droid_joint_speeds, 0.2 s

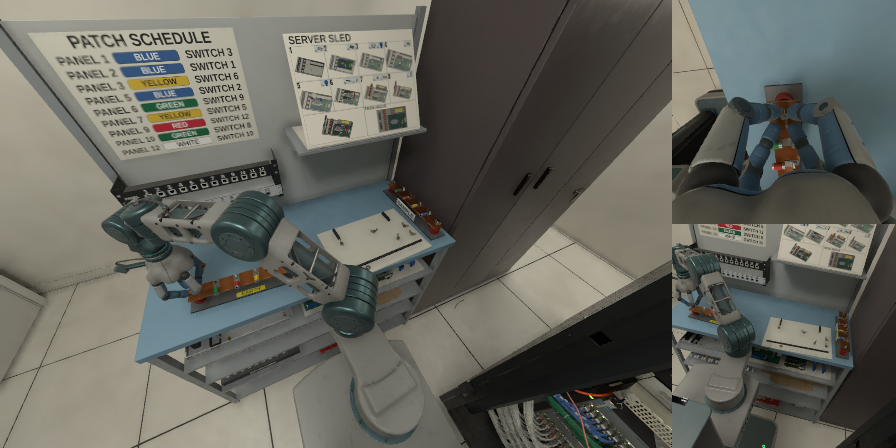R joints -7 -50 37 70 0 73 106, 482 413 86, 0 0 -100, 65 -76 0, 21, tips 0 -19 157, 19 0 157, 0 20 158, -19 0 157. Torso joints 551. Base. Camera 16 135 676, 67 -25 -70, -35 -94 0

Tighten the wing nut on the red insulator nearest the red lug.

[-0.20, 0.26, -0.09, 0.14, -0.04, -0.04, 2.19, 0.89, 0.000, 0.000, 0.000, 0.000, 0.000, 0.000, 0.000, 0.000, 0.000, 0.000, 0.000, 0.000, 0.000, 0.000, 0.000, 0.00]
